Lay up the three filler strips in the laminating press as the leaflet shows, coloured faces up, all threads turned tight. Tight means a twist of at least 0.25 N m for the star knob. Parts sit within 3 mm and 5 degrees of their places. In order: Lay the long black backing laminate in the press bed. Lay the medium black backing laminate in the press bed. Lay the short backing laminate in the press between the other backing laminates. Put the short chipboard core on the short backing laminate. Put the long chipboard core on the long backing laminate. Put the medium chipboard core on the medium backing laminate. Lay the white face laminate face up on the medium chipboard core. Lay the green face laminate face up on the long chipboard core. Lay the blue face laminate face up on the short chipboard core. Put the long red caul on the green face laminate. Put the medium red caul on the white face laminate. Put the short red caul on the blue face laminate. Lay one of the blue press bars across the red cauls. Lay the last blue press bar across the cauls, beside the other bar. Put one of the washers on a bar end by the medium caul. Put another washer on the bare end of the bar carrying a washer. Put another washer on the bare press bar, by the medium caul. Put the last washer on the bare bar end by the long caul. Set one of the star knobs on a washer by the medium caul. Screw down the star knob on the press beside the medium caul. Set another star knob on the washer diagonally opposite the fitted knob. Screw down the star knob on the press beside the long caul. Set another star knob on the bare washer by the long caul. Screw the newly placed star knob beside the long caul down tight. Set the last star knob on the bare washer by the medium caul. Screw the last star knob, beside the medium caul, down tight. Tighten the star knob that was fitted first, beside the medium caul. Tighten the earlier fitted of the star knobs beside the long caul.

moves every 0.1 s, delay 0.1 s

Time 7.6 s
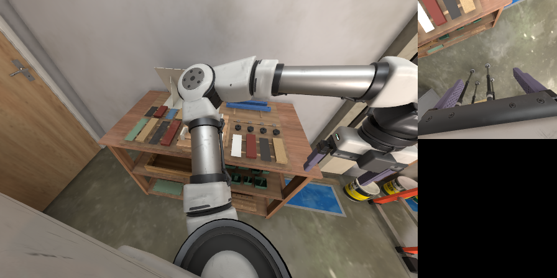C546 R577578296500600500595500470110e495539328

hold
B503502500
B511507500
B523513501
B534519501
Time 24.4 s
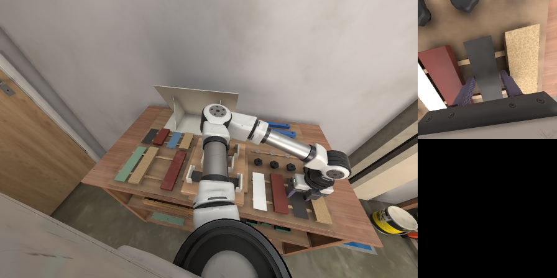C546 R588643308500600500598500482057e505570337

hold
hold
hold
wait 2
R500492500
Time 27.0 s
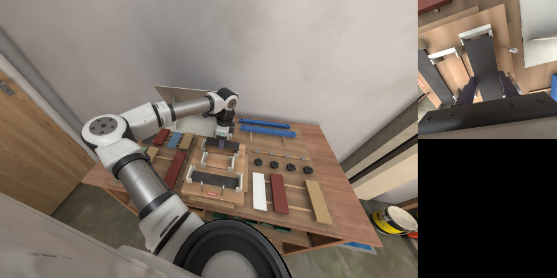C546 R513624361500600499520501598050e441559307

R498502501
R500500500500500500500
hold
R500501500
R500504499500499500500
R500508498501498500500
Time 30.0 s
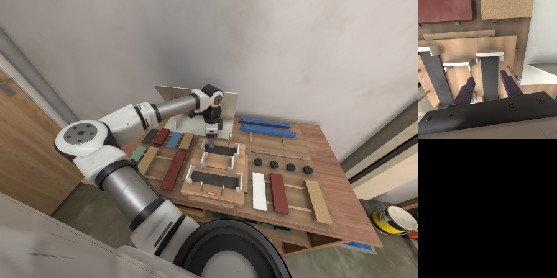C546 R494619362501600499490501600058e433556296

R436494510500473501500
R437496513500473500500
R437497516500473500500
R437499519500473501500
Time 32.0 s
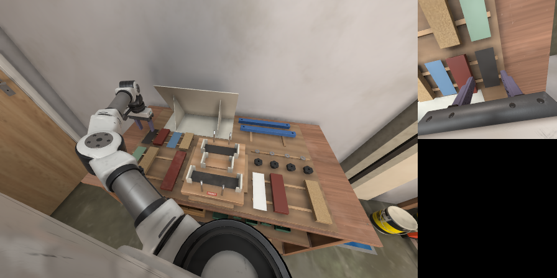C546 R413631389500600500402500518058e435568302

R499523500
R500522500
R500519500
R500514500
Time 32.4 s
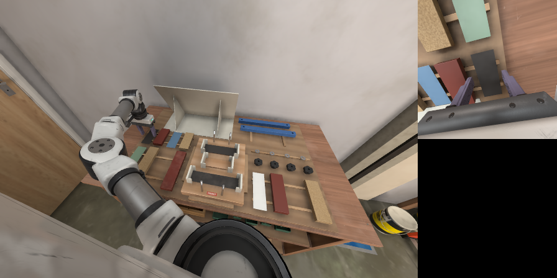C546 R412640389500600500402500519063e435573302

R500510500
R500505500
hold
hold
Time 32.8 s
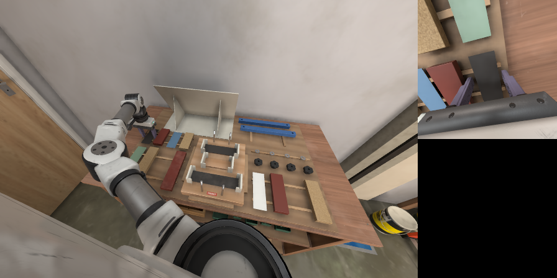C546 R412643389500600501402500519063e435574302

R500500500500500500484
hold
hold
hold
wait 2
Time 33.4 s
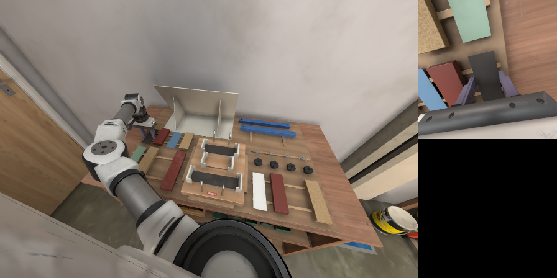C546 R412643389500600500402500519050e435574302

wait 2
R500490500499500500500
R502480499499501500500
R511472494500506500500
R522470487500512500500
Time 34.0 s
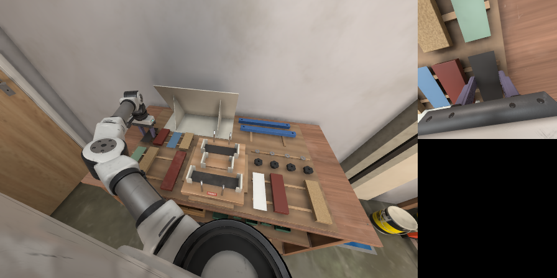C546 R413637389500600500402500521050e434570301

R538474480500519500500
R551480473499525500500
R556485470499527500500
R557488469499527499500
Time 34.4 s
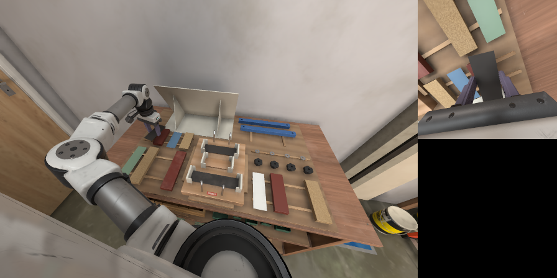C546 R431627380499600500413499550050e428561289

R558490469499527499500
R559490469499527499500
R559492469499527499500
R558493469500527499500e499497496
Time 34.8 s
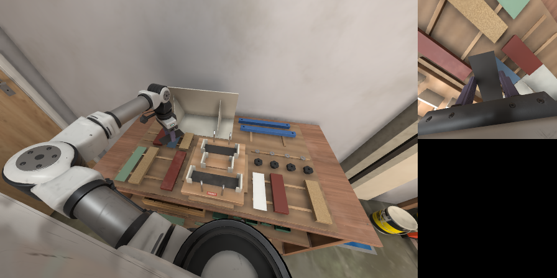C546 R457622367499600500440500580050e426556283

R558494469500527499500
R558495469499527499500
R559497469499527499500
R558500470499527499500
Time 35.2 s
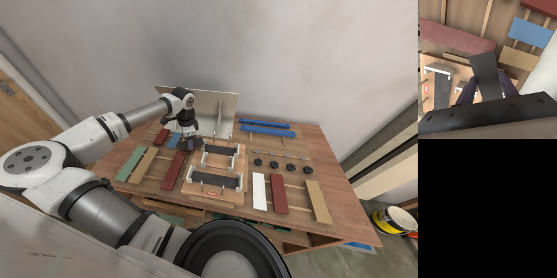C546 R482619354499600500476500597050e427555285

R553504472499525499500
R546507476499522499500
R532510483500516499500
R518511490500510499500
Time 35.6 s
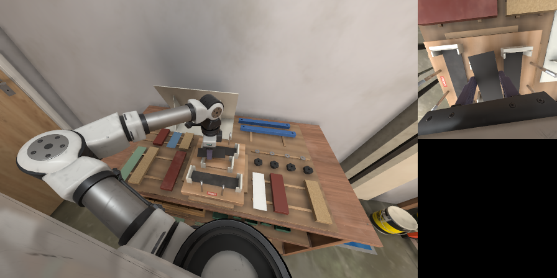C546 R503622343499600500512500599050e431556292

R507508496500505500500
hold
R501500500
hold
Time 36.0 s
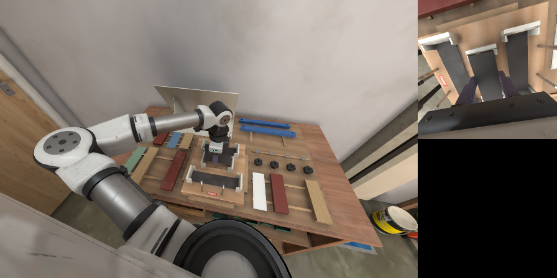C546 R507624341499600500518500598050e431557293

R500500500
R500504500500500499500
R501509500
R501513500
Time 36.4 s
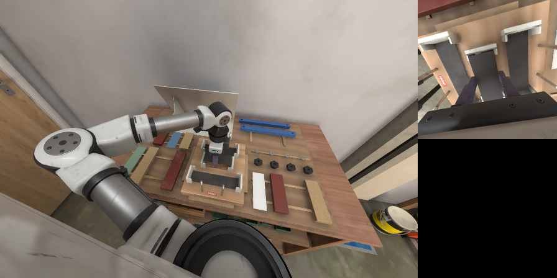C546 R507626341500600500518500598050e431558294

R500515500
R500515500
R500514500
R500511499
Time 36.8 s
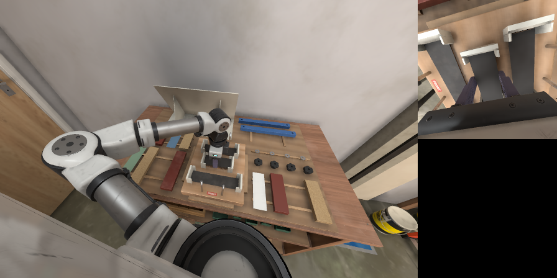C546 R507632341500600500518500598050e431561295

R500508500
R500504500
hold
hold
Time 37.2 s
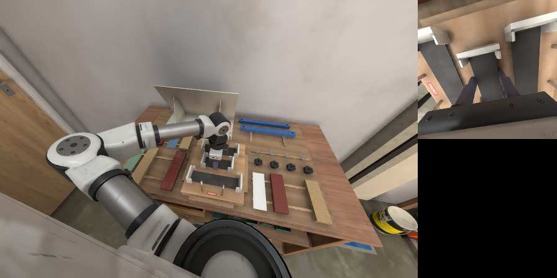C546 R507635341500600500518500598050e431562295

hold
R500500500500500500513
hold
hold
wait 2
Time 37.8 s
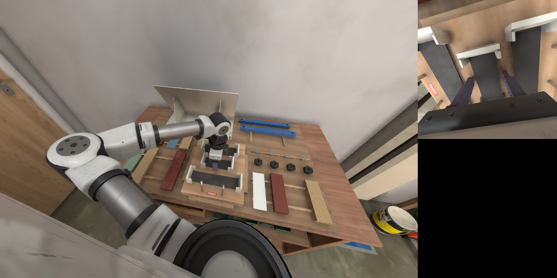C546 R507635341500600500518500598063e431562295

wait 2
R500488500
R499476501
R495470505500494501500
R490470510500486501500
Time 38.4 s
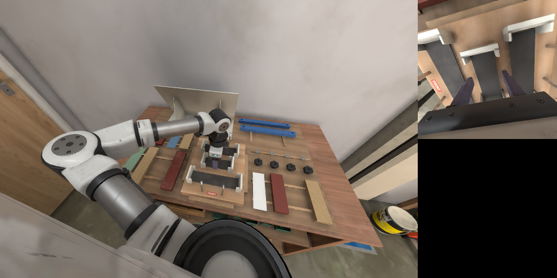C546 R506628342500600500517500599063e431557294

R482479518500478500500
R475489524500472500500
R472495527500469500500
R473497528500469500500
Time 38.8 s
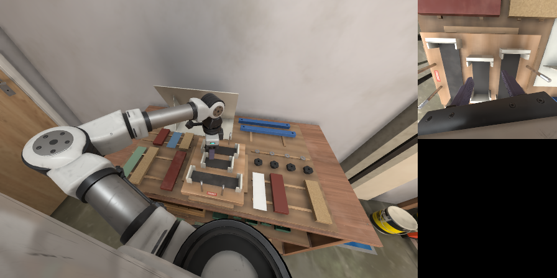C546 R498620350500600500481500598063e431553291

R472499528500469500500
R472500528500469500500
R472500528501469500500
R473501528501469501500
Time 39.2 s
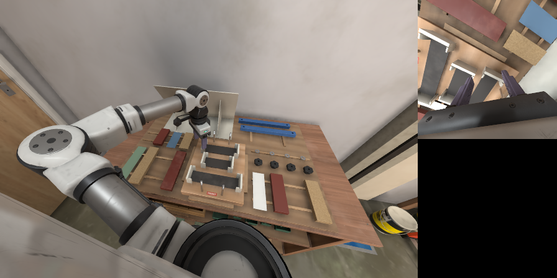C546 R485619362500600499438501579063e431553291

R473503528500469501500
R473505527500469500500
R475507524501472500500
R479508521501476501500
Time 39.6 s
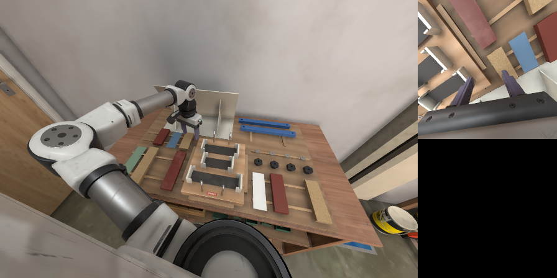C546 R473621373500600499409501542063e433553294

R486509514501482501500
R493508508500488500500
R497505503500494500500
hold
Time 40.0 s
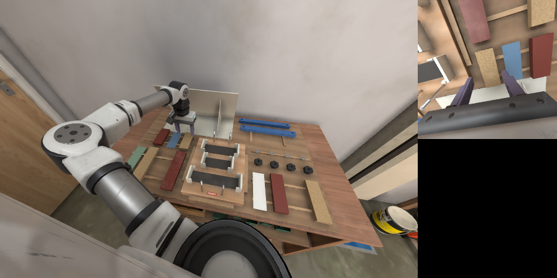C546 R467625379500600499402500519063e434555297

hold
hold
R499508500
R498517499501500500500
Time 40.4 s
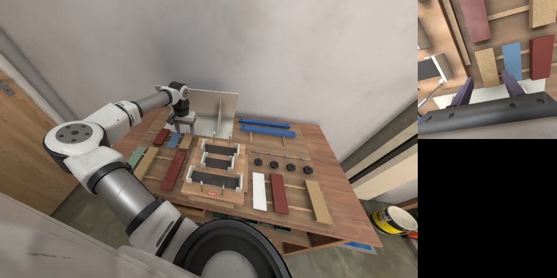C546 R467626379500600500402500518063e434556297

R499523499
R499525499
R500524500500501500500
R500520500
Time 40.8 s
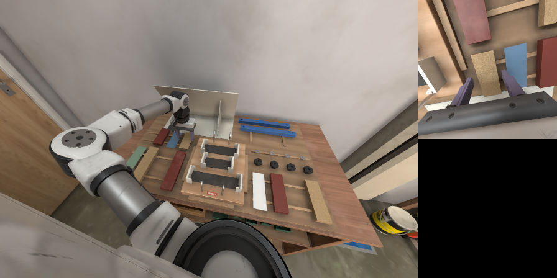C546 R467636378500600500402500519063e433560297

R500515500
R500510500
hold
hold
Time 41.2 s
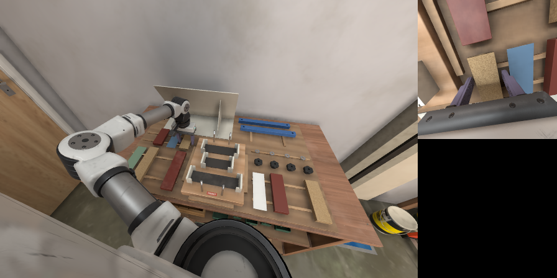C546 R467641378500600500402500519063e433563298

R500500500
hold
R500500500500500500482
hold
R500500500
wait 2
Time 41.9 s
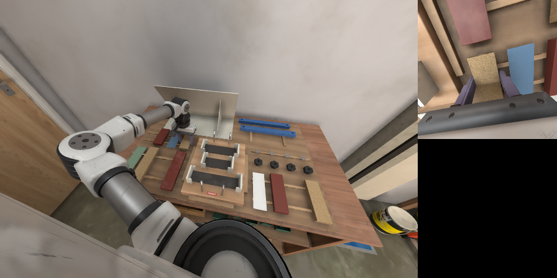C546 R467641379500600500402500519050e433563298

hold
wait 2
R500491500499500499500
R500481500499501499500
R500470499500507500500
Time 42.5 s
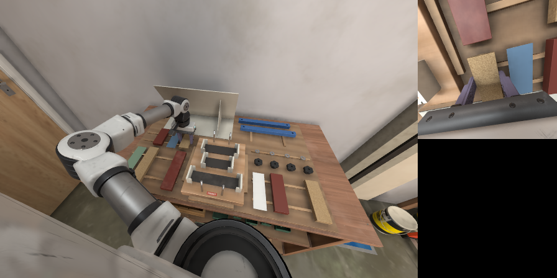C546 R467637378501600500402501520049e433561297

R502464496500514500500
R506464488500522500500e496487489
R512468480500528500500
R519477473500531500500
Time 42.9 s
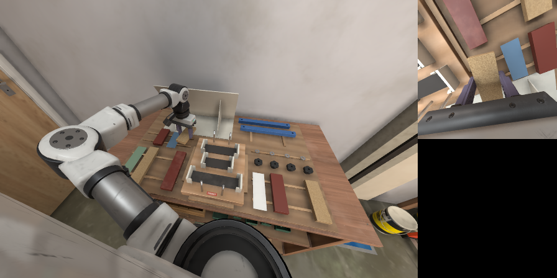C546 R470622374500600500413500549049e431555293

R525486469499531500500
R528493468499531500500
R530497468499531500500
R532500469500531499500
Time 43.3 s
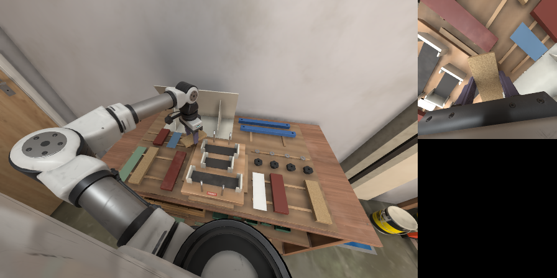C546 R482618360500600500445500583049e429553288

R533502471500531499500
R534504472499530500500
R534505473499530500500
R531505476500528499500
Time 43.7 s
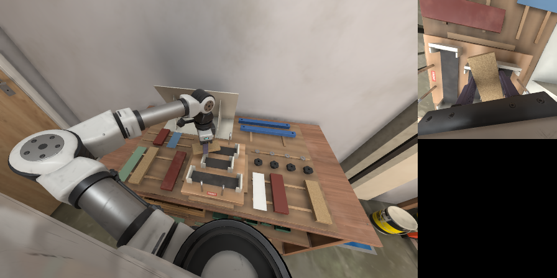C546 R497620348500600500488500599049e430554289

R526506480500524499500
R519506486500517500500
R513505492499511500500
R506503496499506500500
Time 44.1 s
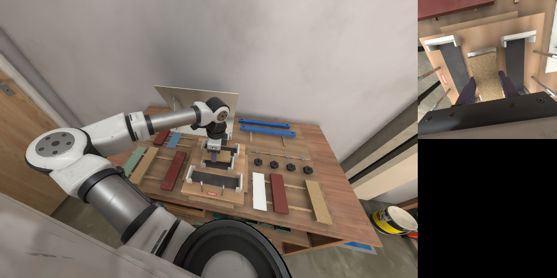C546 R506622342500600500516500599049e431556293

hold
R500500500
hold
R500501500
R500504500501500500500
